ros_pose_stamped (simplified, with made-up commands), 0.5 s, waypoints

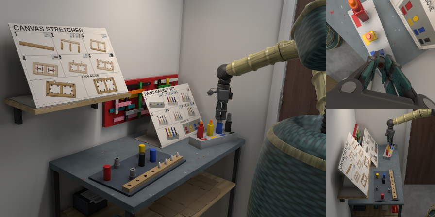R 762 -556 946, 0 0 -100, 70 -72 0, 17. Base. Camera -167 715 1368, 71 -65 -25, -66 -75 5
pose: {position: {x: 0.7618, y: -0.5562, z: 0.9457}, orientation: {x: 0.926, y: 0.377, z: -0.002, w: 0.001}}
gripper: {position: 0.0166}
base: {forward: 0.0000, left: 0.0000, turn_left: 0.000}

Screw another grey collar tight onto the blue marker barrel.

pose: {position: {x: 0.7601, y: -0.5573, z: 0.9464}, orientation: {x: 0.989, y: -0.147, z: -0.004, w: 0.001}}
gripper: {position: 0.0000}
base: {forward: 0.0001, left: 0.0000, turn_left: 0.000}
